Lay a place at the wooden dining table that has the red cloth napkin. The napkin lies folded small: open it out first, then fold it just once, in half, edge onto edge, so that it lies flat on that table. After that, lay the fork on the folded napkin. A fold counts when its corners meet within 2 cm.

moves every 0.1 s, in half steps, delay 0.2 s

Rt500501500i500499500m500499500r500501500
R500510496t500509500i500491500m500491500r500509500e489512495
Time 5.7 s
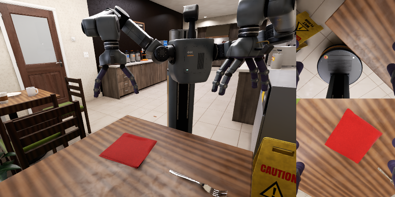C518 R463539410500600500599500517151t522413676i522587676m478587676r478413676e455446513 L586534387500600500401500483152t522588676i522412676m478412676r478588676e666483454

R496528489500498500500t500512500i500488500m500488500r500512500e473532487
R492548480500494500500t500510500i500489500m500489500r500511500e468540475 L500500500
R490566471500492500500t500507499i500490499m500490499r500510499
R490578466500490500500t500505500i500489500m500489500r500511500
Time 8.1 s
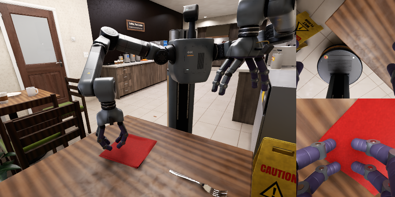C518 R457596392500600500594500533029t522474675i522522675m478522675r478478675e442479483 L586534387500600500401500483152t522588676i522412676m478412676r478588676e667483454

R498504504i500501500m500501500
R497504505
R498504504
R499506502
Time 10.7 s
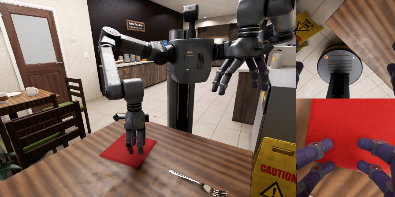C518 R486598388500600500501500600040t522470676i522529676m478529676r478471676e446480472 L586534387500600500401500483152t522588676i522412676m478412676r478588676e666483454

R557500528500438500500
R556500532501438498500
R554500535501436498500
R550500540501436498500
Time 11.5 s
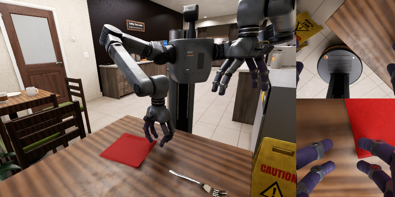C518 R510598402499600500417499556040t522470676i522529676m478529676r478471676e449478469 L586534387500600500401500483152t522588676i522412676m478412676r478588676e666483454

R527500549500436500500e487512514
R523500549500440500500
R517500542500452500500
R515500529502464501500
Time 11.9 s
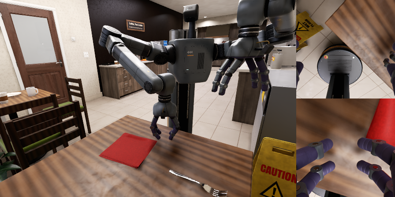C518 R518598412500600500401500511040t522470676i522529676m478529676r478471676e447479471 L586534387500600500401500483152t522588676i522412676m478412676r478588676e667483454

R508500515502480501500
R502498505
R500492500
R500486500
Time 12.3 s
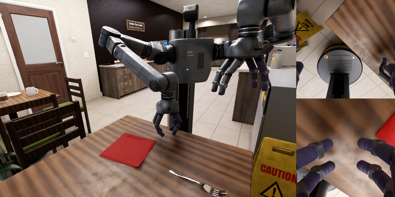C518 R521598419499600500402499483040t522470676i522529676m478529676r478471676e446479472 L586534387500600500401500483152t522588676i522412676m478412676r478588676e667483454

hold
R500496500
hold
hold
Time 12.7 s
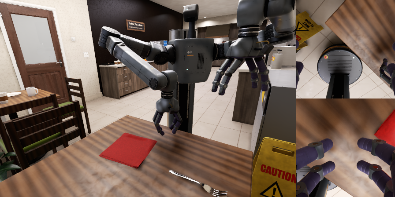C518 R521596419500600500402500483040t522470676i522529676m478529676r478471676e446479474 L586534387500600500401500483152t522588676i522412676m478412676r478588676e667483454

R483498494
R462496486500498500500
R443492476501496498500
R426490470500494500500
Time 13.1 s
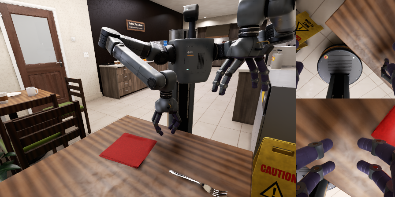C518 R518596418499600500402499483040t522470676i522529676m478529676r478471676e445480475 L586534387500600500401500483152t522588676i522412676m478412676r478588676e667483454

R418490467500494500500
R417490464500494500500e484510537
R415488465501494503500e499478520
R413488464500494504500
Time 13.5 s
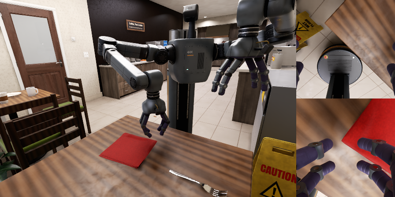C518 R502594411501600500402501478040t522470676i522529676m478529676r478471676e438490485 L586534387500600500401500483152t522588676i522412676m478412676r478588676e667483454

R413488464499494502500
R411488463500494500500
R411490463500492500500
R413490464499492502500
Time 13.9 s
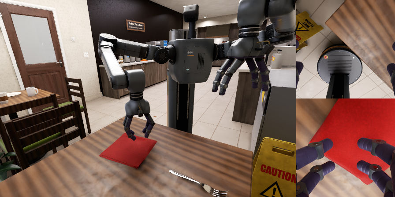C518 R483591403500600500404500474040t522470676i522529676m478529676r478471676e437486490 L586534387500600500401500483152t522588676i522412676m478412676r478588676e667483454

R420490468499494502500
R431494473499494502500
R444504477499494502500
R458512482
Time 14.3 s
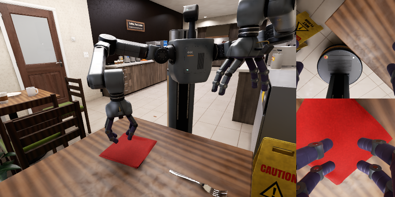C518 R464589395501600500405501468040t522470676i522529676m478529676r478471676e437486491 L586534387500600500401500483152t522588676i522412676m478412676r478588676e666483454

R472524489
R486534493
R494540499
R500536500
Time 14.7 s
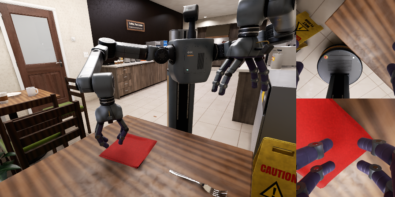C518 R456593392500600500406500466040t522470676i522529676m478529676r478471676e436491490 L586534387500600500401500483152t522588676i522412676m478412676r478588676e667483454

R500522500e499514497
Re500500500
hold
hold
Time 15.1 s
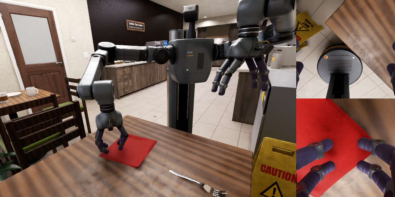C518 R455599392500600500406500466040t522470676i522529676m478529676r478471676e435497490 L586534387500600500401500483152t522588676i522412676m478412676r478588676e667483454

hold
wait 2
R502502501
R502504501
R500506500
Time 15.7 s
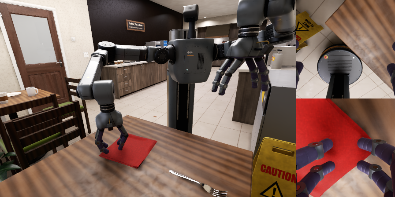C518 R456599392500600500406500466040t522470676i522529676m478529676r478471676e435497490 L586534387500600500401500483152t522588676i522412676m478412676r478588676e666483454

R500506500
R500506500
R500506500
R500506500
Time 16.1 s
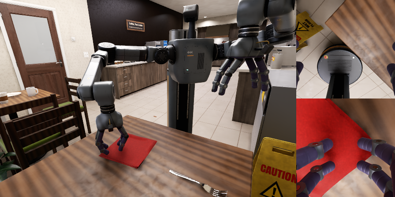C518 R456600392500600500406500466040t522470676i522529676m478529676r478471676e435498490 L586534387500600500401500483152t522588676i522412676m478412676r478588676e666483454

R502504501
R502504501
R500506500
R500506500
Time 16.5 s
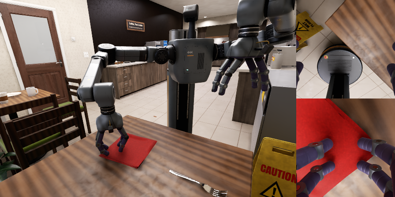C518 R456602392500600500406500466040t522470676i522529676m478529676r478471676e435500490 L586534387500600500401500483152t522588676i522412676m478412676r478588676e666483454

R500504500
R500504500
R500506500
R500500500m500501500
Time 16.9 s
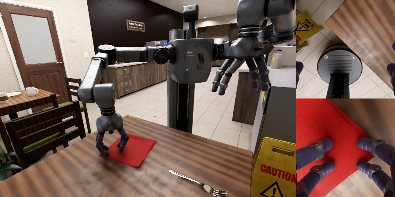C518 R456603392500600500406500466040t522470676i522529676m478529676r478471676e435501490 L586534387500600500401500483152t522588676i522412676m478412676r478588676e666483454

Ri500501500
hold
hold
hold
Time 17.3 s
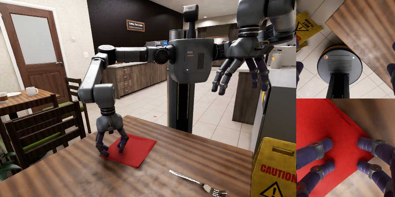C518 R456603392500600500406500466040t522470676i522529676m478529676r478471676e435502490 L586534387500600500401500483152t522588676i522412676m478412676r478588676e666483454

hold
R500502500
R501504503502504501500m500501501
R505504513502516501500
R509504527500532500500
R514504540501548498500m500501500
R518504549501558498500r500499500
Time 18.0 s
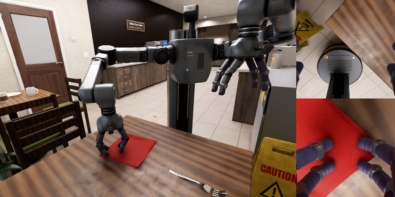C518 R456603393499600500404499471040t522470676i522529676m478530676r478471676e435500490 L586534387500600500401500483152t522588676i522412676m478412676r478588676e666483454

R522504551501562498500
R525504550501562498500
R529504550501562498500
R536504549500564500500i500501501
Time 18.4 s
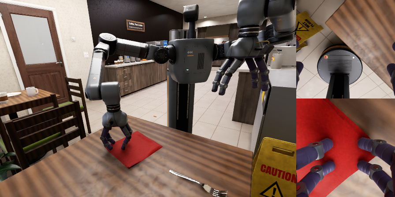C518 R460603402500600500401500511040t522471676i522529676m478530676r478471676e437484491 L586534387500600500401500483152t522588676i522412676m478412676r478588676e666483454

R540504546500564500500r500499500
R543504543501562498500m500500501
R547504541501562498500
R550504538501562498500e517466493
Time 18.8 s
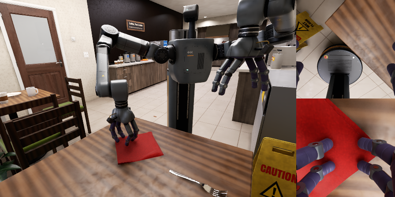C518 R467603412499600500417499555040t522471676i522530676m478530676r478471676e440474493 L586534387500600500401500483152t522588676i522412676m478412676r478588676e666483454

R552504534501564498500e520468487
R554504531501564498500
R557504526499562497500i500501500
R557504521499562497500
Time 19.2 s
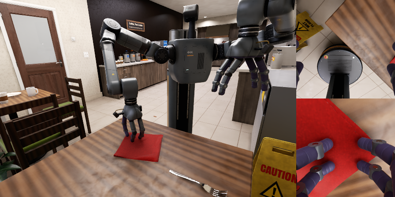C518 R478603419500600500451500587040t522470676i522529676m478529676r478470676e444466491 L586534387500600500401500483152t522588676i522412676m478412676r478588676e666483454

R558504517500562500500
R558504513500564500500
R559504507499564497500e528482460
R558504504499562497500m500502500
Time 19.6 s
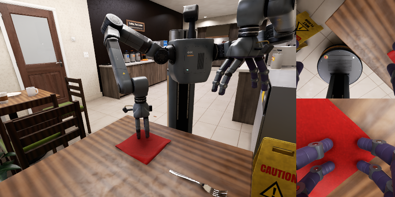C518 R490603424500600500495500600040t522470676i522529676m478529676r478470676e449462486 L586534387500600500401500483152t522588676i522412676m478412676r478588676e666483454

R555504500500562500500
R553504497500562500500
R551504492498562499500i500502501m500502501e530494461
R549504486498564499500e521504466
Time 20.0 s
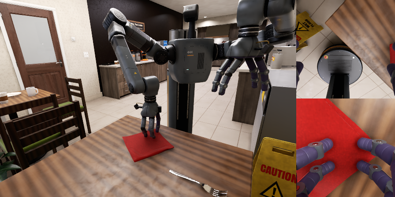C518 R502603425500600500541500591040t522470676i522529676m478529676r478470676e456457477 L586534387500600500401500483152t522588676i522412676m478412676r478588676e666483454

R545504484498564499500e516512468
R542504483500562500500e508516470
R537504478500562500500e502522472
R534504476498560499500i500503500e511514472
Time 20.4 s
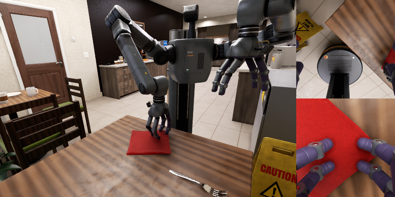C518 R512603422500600500578500563039t522470676i522529676m478530676r478470676e461457470 L586534387500600500401500483152t522588676i522412676m478412676r478588676e666483454

R527504482498548499500e509512478
R520504487500536500500e501516485
R508504493500520500500e497514492
R502502496
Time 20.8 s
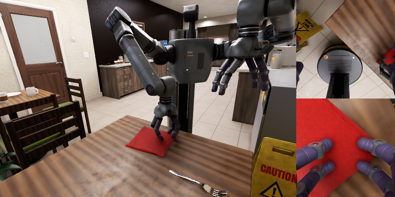C518 R519603418500600500597500526041t522470676i522530676m478529676r478470676e462460465 L586534387500600500401500483152t522588676i522412676m478412676r478588676e666483454

R501496498i500501501
R498488499i500500501
R491486500i500499500
R485490499i500498499m500499499
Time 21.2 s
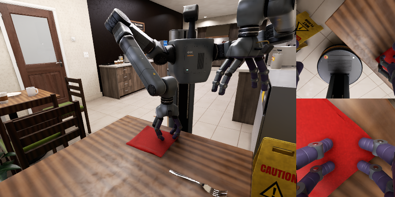C518 R520602417500600500599500517042t522470676i522531676m478530676r478470676e462462464 L586534387500600500401500483152t522588676i522412676m478412676r478588676e666483454

R487498498
R494504499i500499500m500499500
R500504500
hold
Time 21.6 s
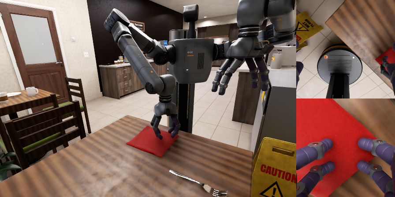C518 R518600416500600500599500517040t522470676i522530676m478530676r478470676e460461467 L586534387500600500401500483152t522588676i522412676m478412676r478588676e667483454

hold
hold
R500502500
R500504500
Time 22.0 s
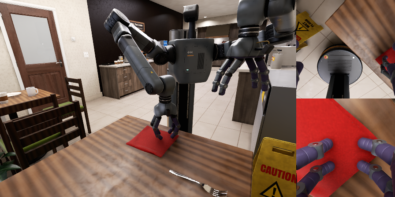C518 R518601416500600500599500517040t522470676i522530676m478530676r478470676e460462467 L586534387500600500401500483152t522588676i522412676m478412676r478588676e666483454

R500504500
R500504500
R500504500
R500506500
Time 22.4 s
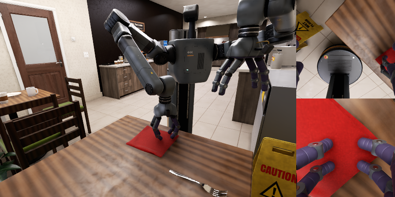C518 R518602416500600500599500517040t522470676i522530676m478530676r478470676e460462466 L586534387500600500401500483152t522588676i522412676m478412676r478588676e666483454

R500506500
R500506500
R500500500
hold
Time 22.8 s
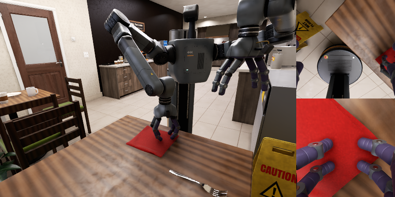C518 R518603416500600500599500517040t522470676i522530676m478529676r478470676e460462465 L586534387500600500401500483152t522588676i522412676m478412676r478588676e666483454

hold
hold
hold
hold
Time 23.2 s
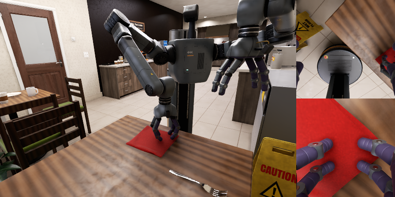C518 R518603416500600500599500517040t522470676i522530676m478529676r478470676e460462465 L586534387500600500401500483152t522588676i522412676m478412676r478588676e667483454

Rt500504500i500496500m500495500r500504500
Rt500505500i500495500r500505500
Ri500495500m500494500
Rt500505500i500495500m500495500r500505500
Rt500504499i500493498m500493498r500507498
Rt500516494i500477491m500477491r500523491
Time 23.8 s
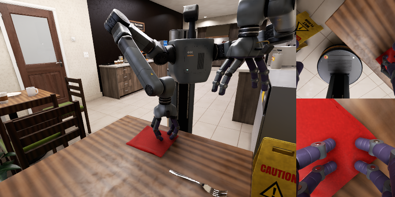C518 R518603416500600500599500517030t522475676i522525676m478524676r478475676e460462465 L586534387500600500401500483152t522588676i522412676m478412676r478588676e667483454

Rt500525489i500464483m500464482r500535483
Rt500518492i500474488m500474488r500525489
Rt500507498i500490496m500487495r500513496
Rt500503501i500496500m500493499r500506500
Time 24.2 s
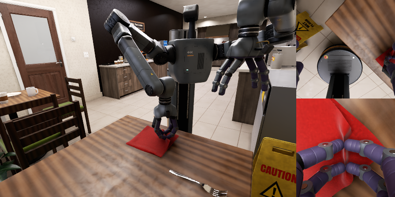C518 R518603416500600500599500517000t522489672i522507670m478509672r478491671e460462465 L586534387500600500401500483152t522588676i522412676m478412676r478588676e667483454

Rt500500501i500500501m500497500r500502500
Rt500503500i500497500m500494499r500505499
Rt500512495i500484493m500481491r500518492
Rt500522488i500471483m500468481r500531482
Rt500523488i500469482m500467480r500533481
Rm500467480
Rt500523488i500469481
Rt500523487m500466480r500533481
hold
hold
Rm500466479
Ri500468481r500534480
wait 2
R501490503
R500480500t500524487
R499474497
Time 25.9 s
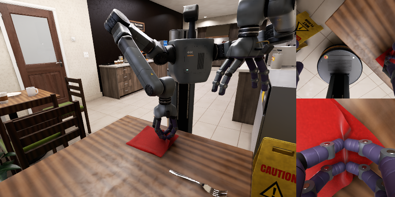C518 R518603416500600500599500517000t522490673i522506672m478508673r478491673e460462465 L586534387500600500401500483152t522588676i522412676m478412676r478588676e667483454

R496470494
R494466490
R494466490i500468480
R495478496
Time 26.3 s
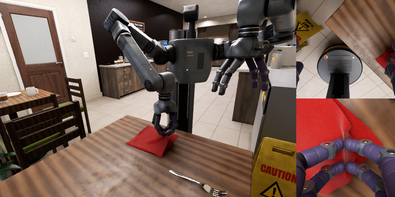C518 R518597415500600500599500517000t522490674i522507672m478508673r478491673e459461469 L586534387500600500401500483152t522588676i522412676m478412676r478588676e666483454

R498492499
hold
hold
hold
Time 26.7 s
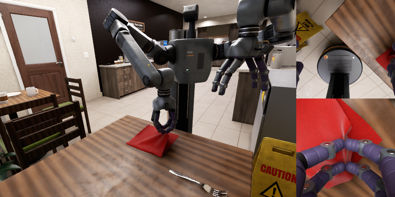C518 R517593415500600500599500517000t522491673i522507672m478508673r478491673e457460472 L586534387500600500401500483152t522588676i522412676m478412676r478588676e666483454

R496478494
R490456484
R477444464
R465446445
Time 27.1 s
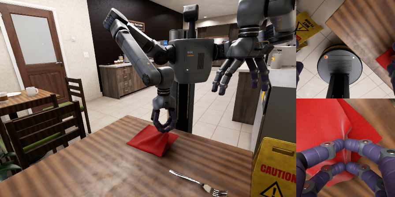C518 R516590413500600500599500517000t522491673i522507672m478508673r478491673e457459473 L586534387500600500401500483152t522588676i522412676m478412676r478588676e666483454

R456460431
R452474425
R449486422
R450496420
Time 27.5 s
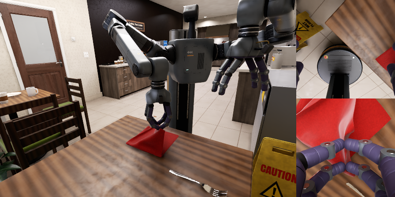C518 R508579401500600500599500517000t522491673i522507672m478508673r478491673e455460476 L586534387500600500401500483152t522588676i522412676m478412676r478588676e667483454

R449506422
R449514422
R450524424
R454534426
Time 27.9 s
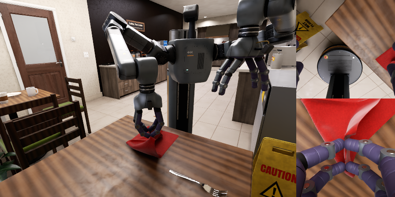C518 R496579384500600501599500517000t522491673i522507672m478508673r478491673e456464470 L586534387500600500401500483152t522588676i522412676m478412676r478588676e667483454

R457544430
R460550436
R468552451
R478550467
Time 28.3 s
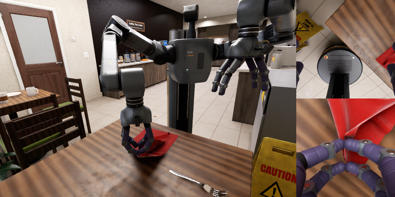C518 R486587368500600501599500517000t522491673i522507672m478508673r478491673e460471459 L586534387500600500401500483152t522588676i522412676m478412676r478588676e667483454

R487546480
R492538489
R497520496
hold
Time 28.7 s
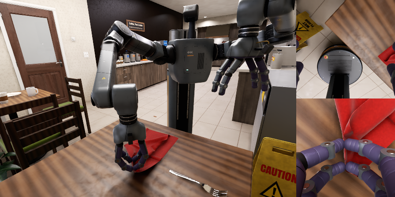C518 R482598361500600501599500517000t522491673i522507672m478508673r478491673e463478452 L586534387500600500401500483152t522588676i522412676m478412676r478588676e667483454

hold
hold
hold
Rt500520489i500472483m500470482r500530483
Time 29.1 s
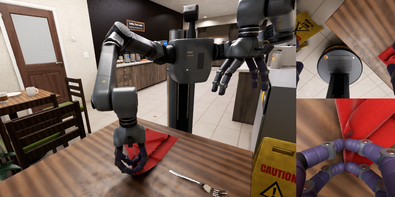C518 R481599361500600500599500517000t522491673i522507672m478508673r478491673e464479451 L586534387500600500401500483152t522588676i522412676m478412676r478588676e667483454

Rt500505496i500491494m500489493r500511494
Rt500487501i500514502m500512501r500488502
Rt500481503i500523504m500521503r500480504
Rt500480503i500525505m500523504r500477504
Rt500490501i500513502m500513502r500488502
R500500500t500498500
